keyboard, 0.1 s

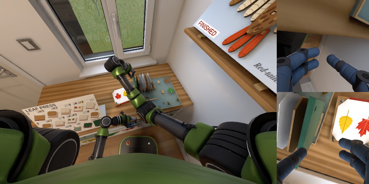R -77 589 491, 8 99 13, -79 14 -59, 54, tips 0 -36 145, 12 35 147, -12 35 146. L -33 764 171, 55 84 0, 76 -49 43, 12, tips 0 15 145, 12 -14 146, -12 -14 146. Base. Head 1 59. Camera 1598, 0 85 52, 100 0 0

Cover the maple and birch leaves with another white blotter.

R> d26 r3 w4 L> d5 r16 w19 i1 e1 j1
